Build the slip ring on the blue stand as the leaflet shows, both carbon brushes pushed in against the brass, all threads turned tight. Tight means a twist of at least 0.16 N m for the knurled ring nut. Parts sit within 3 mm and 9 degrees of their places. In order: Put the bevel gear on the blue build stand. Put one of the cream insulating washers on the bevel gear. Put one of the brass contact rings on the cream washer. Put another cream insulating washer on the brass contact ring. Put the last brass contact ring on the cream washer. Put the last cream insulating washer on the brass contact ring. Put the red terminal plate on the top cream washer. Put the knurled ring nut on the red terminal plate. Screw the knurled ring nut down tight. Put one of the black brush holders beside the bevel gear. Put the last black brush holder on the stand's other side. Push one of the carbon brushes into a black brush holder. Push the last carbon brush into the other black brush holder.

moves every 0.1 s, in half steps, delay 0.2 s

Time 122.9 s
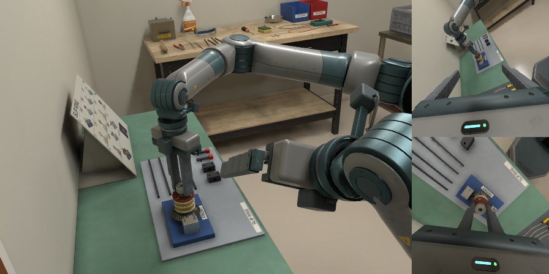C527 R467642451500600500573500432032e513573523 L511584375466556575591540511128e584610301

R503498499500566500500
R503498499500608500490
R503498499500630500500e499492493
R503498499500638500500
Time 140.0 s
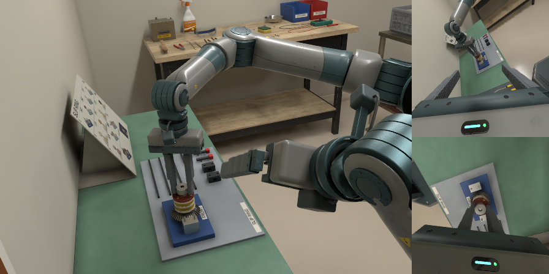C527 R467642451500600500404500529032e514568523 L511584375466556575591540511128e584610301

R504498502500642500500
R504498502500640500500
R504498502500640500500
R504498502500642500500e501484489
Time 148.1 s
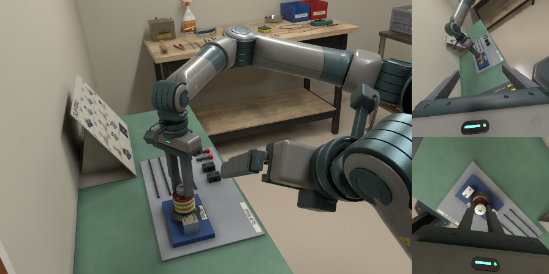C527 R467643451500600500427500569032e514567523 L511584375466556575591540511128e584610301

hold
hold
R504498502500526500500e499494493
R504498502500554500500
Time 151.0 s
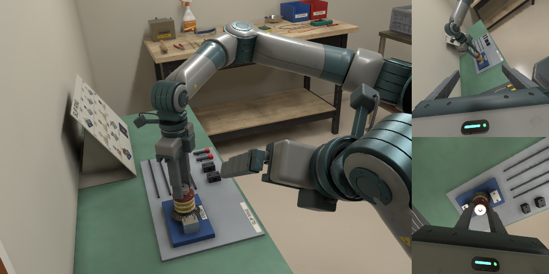C527 R467643451500600500534500594041e514564522 L511584375466556575591540511128e584610301

R509442515501494507500e513470510
R520454547506484520500
R534474584508472535500
R548490616511460547500
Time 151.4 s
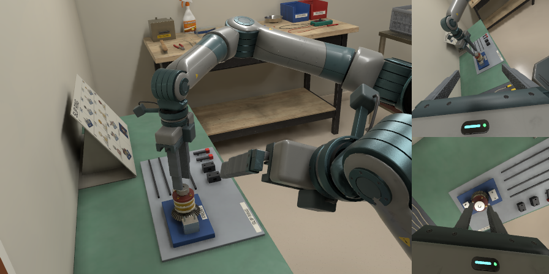C527 R468635452498600501533500595041e516561523 L511584375466556575591540511128e584610301

R554504632510452555497
R555526631506452558500
R554546622503452556500e617590672
R551562609499456550500e628604658
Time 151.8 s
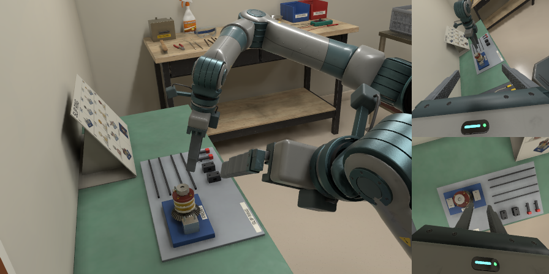C527 R475634471470595503511500599038e526561543 L511584375466556575591540511128e584610301

R549568595497460545500
R548568583494464541500
R541566569493470534500
R534564555494478528500
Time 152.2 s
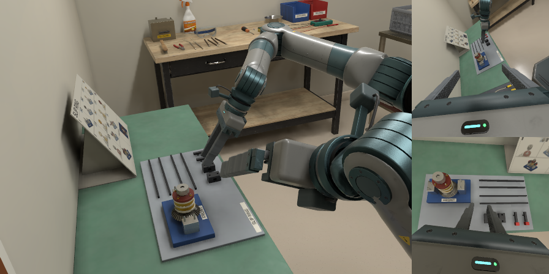C527 R482644489445583492486500599038e547577571 L511584376466556575591540511128e584610302

R522550534496486518500e580552541
R512534517e538518517
hold
hold
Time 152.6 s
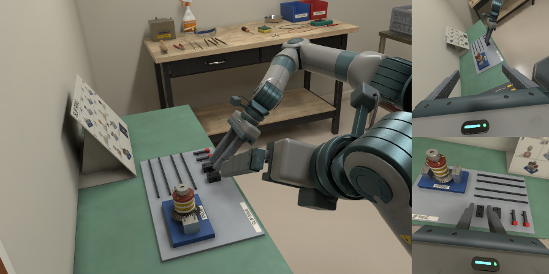C527 R487654498434573482473500596038e569595585 L511584376466557575591540511128e584610301

R502500501
hold
hold
hold
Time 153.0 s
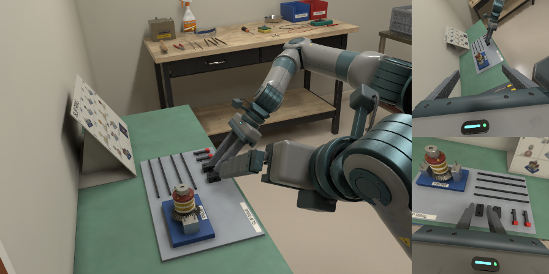C527 R488656498434573481473500596038e571596585 L511584375466556575591539511128e584610301

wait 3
R499508497
R495522498
R489536495
R487544494
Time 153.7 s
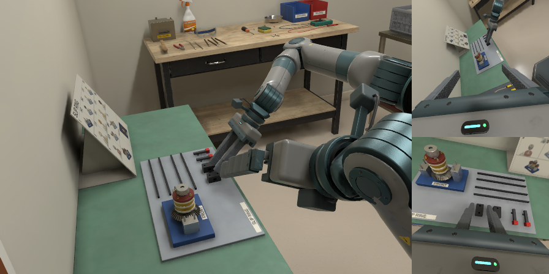C527 R487656498434573481473500596038e571596585 L511584375466557575591540511128e584610302

R489536495
R494524495
R499510497
hold
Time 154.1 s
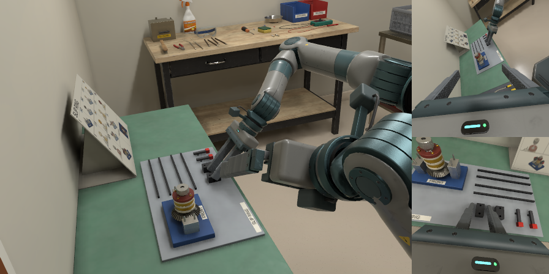C527 R485662497434573481473500596038e567594584 L511584375466557575591540511128e584610302

hold
R503498499501500498490
hold
hold
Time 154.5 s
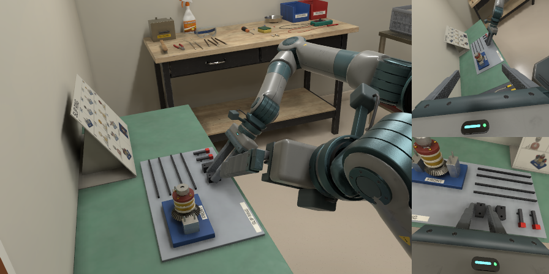C527 R485664497434573481473500596038e566594583 L511584375466557575591540511128e584610302

hold
hold
R503496499501500503489
hold
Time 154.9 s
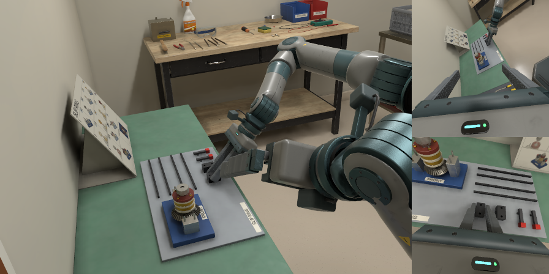C527 R485664497435574482473500596028e566594583 L511584375466557575591540511128e584610302

hold
R503498499500500500500
hold
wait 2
R498488495
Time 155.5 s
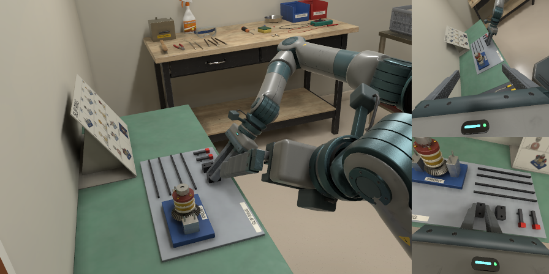C527 R485664497434573482473500596025e566594583 L511584375466557575591540511128e584610302

R492474488
R479450468
R468430450
R455416431
R449412419
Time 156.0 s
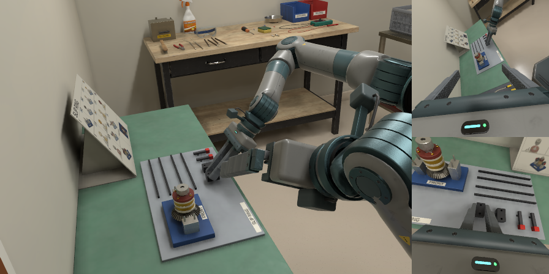C527 R483660495434573482473500596025e561592581 L511584376466557575591540511128e584610302

R445416413
R443424412
R445444413
R446464416
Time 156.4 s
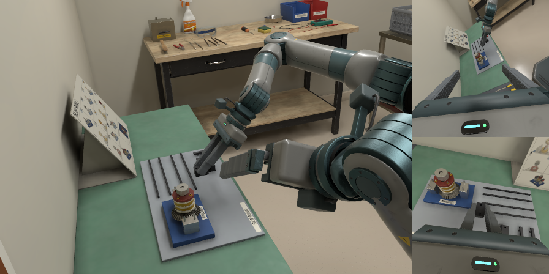C527 R475648484435573482473500596025e550585574 L511584375466557575591540511128e584610301

R453486426
R460498438
R475506458
R487506476
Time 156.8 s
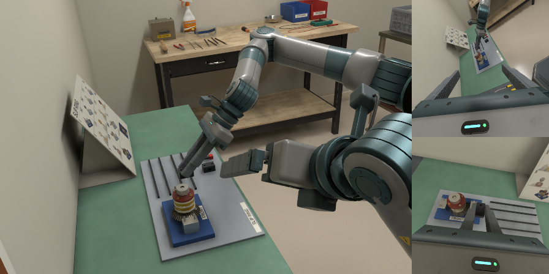C527 R465641470435573482473500596025e537578562 L511584375466557575591540511128e584610302

R496504489
hold
hold
hold
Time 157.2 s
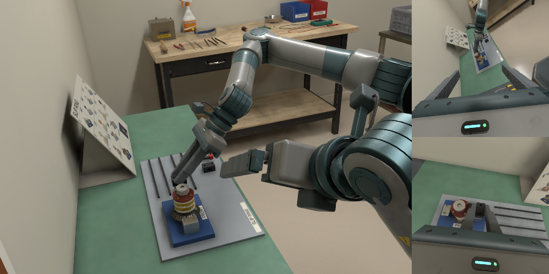C527 R461642465434573482473500596025e532578556 L511584375466557575591540511128e584610301

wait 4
R503498499501500498500
R503500497
R503504497501498498500
R503506497
